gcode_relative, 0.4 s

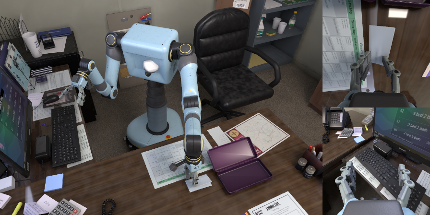R 564 -240 165, 87 0 -50, 0 -100 1, 104. L 672 496 29, 9 8 -99, 71 69 12, 34. Camera 1236 616 999, -67 -31 -68, -40 92 -2

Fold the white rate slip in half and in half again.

T2 G91 G1 X-10.5 Y2.0 Z31.8 A-0.2 B0.3 C-21.1 S47.5
